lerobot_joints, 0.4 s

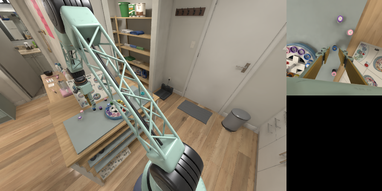R joints -3 45 94 -1 42 -99, 856 42 95, -2 -1 -100, 98 22 -2, 42. Torso joints 166. Base. Camera 41 150 746, 55 -54 -64, -70 -71 0
{"j1.pos": -3.1, "j2.pos": 45.1, "j3.pos": 94.1, "j4.pos": -0.7, "j5.pos": 41.9, "j6.pos": -99.0, "grip.pos": 24, "t1.pos": 165.7, "forward.pos": 0.0, "left.pos": 0.0, "turn_left.pos": 0.0}

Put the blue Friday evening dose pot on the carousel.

{"j1.pos": -2.9, "j2.pos": 45.4, "j3.pos": 95.3, "j4.pos": 0.2, "j5.pos": 39.0, "j6.pos": -100.1, "grip.pos": 24, "t1.pos": 165.8, "forward.pos": 0.0, "left.pos": -0.1, "turn_left.pos": 0.0}
